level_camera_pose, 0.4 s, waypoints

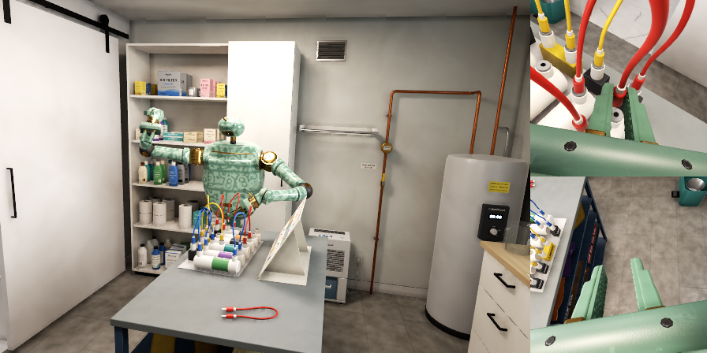R -636 155 1838, 0 67 -74, -100 -8 -6, 28. L -159 504 1679, -86 48 -18, -21 0 98, 13. Base. Camera 642, 1 17 98, 100 -4 0
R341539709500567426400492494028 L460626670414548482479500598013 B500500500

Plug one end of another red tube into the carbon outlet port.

L460626670414548482479500598000
